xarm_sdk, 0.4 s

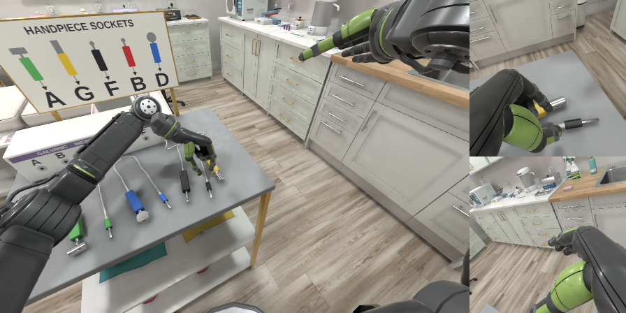R 444 -275 1216, 80 32 -50, 42 -91 8, 96, tips 15 -12 123, 21 106 124, 4 106 125, -13 107 122, -28 104 102. L 488 -20 897, -47 -10 -88, -24 97 2, 11, tips 15 -28 125, 15 -65 125, 6 -44 74, -10 -40 66, -21 -39 59. Base. Camera 103 -21 1306, 70 -16 -69, -23 -97 0
right.set_servo_cartesian([443.8, -275.5, 1215.7, 170.4, -59.7, 33.0])
right.set_gripper_position(850)
right.move_thumb(14.9, -12.0, 123.1)
right.move_index(21.1, 105.7, 124.2)
right.move_middle(3.9, 106.3, 125.3)
right.move_ring(-12.6, 106.7, 121.6)
right.move_little(-28.2, 104.4, 102.2)
left.set_servo_cartesian([487.6, -20.5, 896.9, 179.0, -28.5, -165.5])
left.set_gripper_position(99)
left.move_thumb(15.0, -28.1, 124.6)
left.move_index(15.1, -64.7, 125.5)
left.move_middle(6.4, -43.9, 74.0)
left.move_ring(-10.0, -40.2, 65.9)
left.move_little(-21.4, -38.9, 59.4)
base.move(0.0, 0.0, 0.0)

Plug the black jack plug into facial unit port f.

right.set_servo_cartesian([443.8, -275.2, 1215.7, 170.3, -59.7, 33.2])
left.set_servo_cartesian([486.7, -21.5, 888.1, 179.7, -25.2, -174.1])
left.set_gripper_position(96)
left.move_thumb(15.0, -28.7, 124.2)
left.move_index(15.0, -64.6, 125.4)
left.move_middle(6.5, -43.8, 73.3)
left.move_little(-21.5, -39.4, 59.1)
base.move(0.2, 0.0, 0.0)
